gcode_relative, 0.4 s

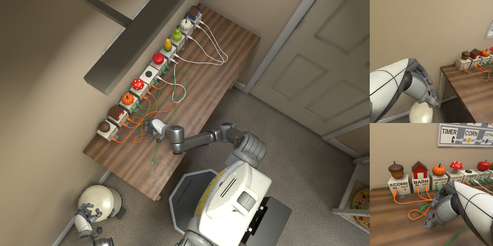R 553 -114 76, 28 45 -85, 86 -52 1, 4, tips 17 36 123, 18 66 124, 7 47 80, -11 44 71. L 519 337 202, 0 -55 -84, -100 0 0, 5, tips 17 -36 122, 18 -66 124, 7 -47 80, -11 -44 72. Base. Camera 245 128 1513, 11 -27 -96, -84 -54 6

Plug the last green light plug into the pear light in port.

T1 G91 G1 X-36.8 Y24.8 Z-6.2 A0.0 B0.1 C16.4 S4.0
T2 G91 G1 X0.0 Y0.0 Z0.0 A0.0 B0.0 C0.0 S4.4
